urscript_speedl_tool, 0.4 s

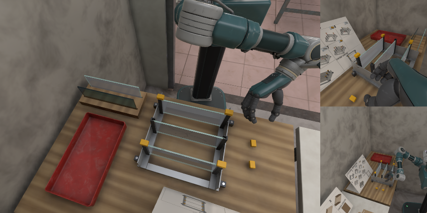R 284 545 255, 3 77 -64, -100 1 -3, 41, tips 15 19 124, 21 73 125, 4 77 125, -12 77 122, -27 79 109. Camera 731, -5 87 49, 100 6 0

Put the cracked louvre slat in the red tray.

speedl(in_tool([0.007, 0.126, -0.014, 0.45, 0.00, -0.54]), a=5)
rq_move(185)
set_thumb([0.000, 0.006, -0.001])
set_index([0.000, -0.006, 0.000])
set_middle([-0.001, -0.012, 0.000])
set_ring([0.000, -0.013, 0.000])
set_little([-0.001, -0.018, 0.000])
